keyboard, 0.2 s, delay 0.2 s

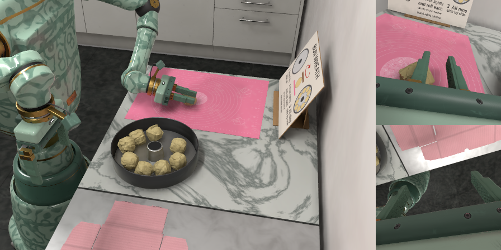R -288 657 677, 0 100 0, -26 0 -97, 110. L 13 916 1246, 96 22 -16, -17 0 -99, 30. Base. Camera 964, 0 64 77, 100 0 0

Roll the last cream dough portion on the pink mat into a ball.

L> d15 r1 w36
